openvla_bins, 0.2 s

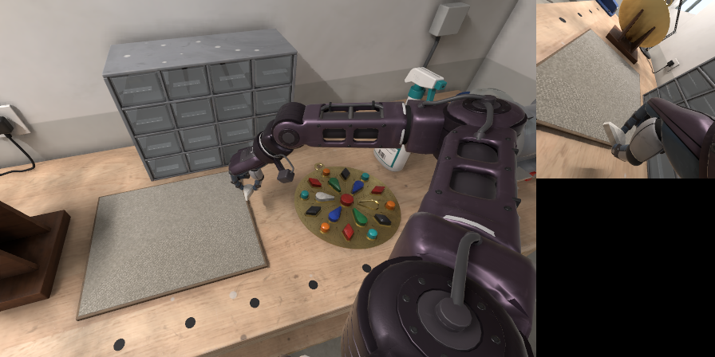R -47 18 604, 5 59 81, -100 -4 9, 11, tips 13 22 104, 13 52 106, 5 38 53, -8 35 47, -18 35 42. Base. Head -43 46. Camera 1406, 0 -69 -72

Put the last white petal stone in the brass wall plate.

162 126 130 128 160 155 0 128 128 128 128 128 128 128 128 128 128 128 128 128 128 128 128 128 128 128 128
